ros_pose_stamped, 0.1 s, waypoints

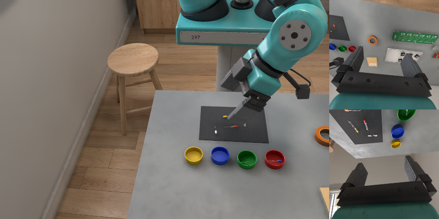R 640 -23 138, 10 -51 -85, 98 20 0, 94. L 543 259 214, 0 0 -100, 0 100 0, 94. Camera 1103 -47 584, -67 -19 -71, -19 98 -9
right_pose: {position: {x: 0.6396, y: -0.0225, z: 0.1380}, orientation: {x: 0.609, y: 0.745, z: -0.174, w: 0.210}}
right_gripper: {position: 0.0939}
left_pose: {position: {x: 0.5434, y: 0.2586, z: 0.2145}, orientation: {x: 0.000, y: 1.000, z: 0.000, w: 0.000}}
left_gripper: {position: 0.0940}

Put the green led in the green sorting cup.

finished: true
